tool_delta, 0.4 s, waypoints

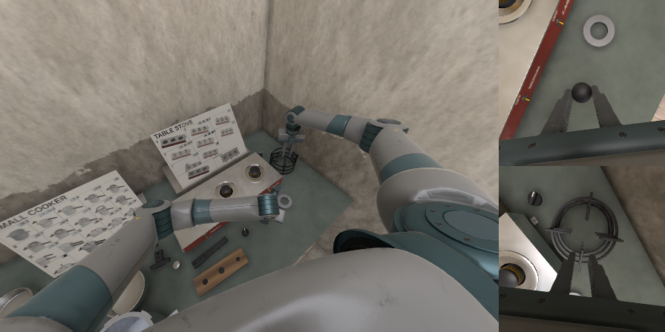R 210 705 640, 0 100 0, 100 0 -7, 26. L 82 751 292, 9 96 25, 95 -1 -32, 38. Base. Camera 852, 0 79 62, 100 0 0

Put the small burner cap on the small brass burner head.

R500500500 L464338455507500475462 B500500500
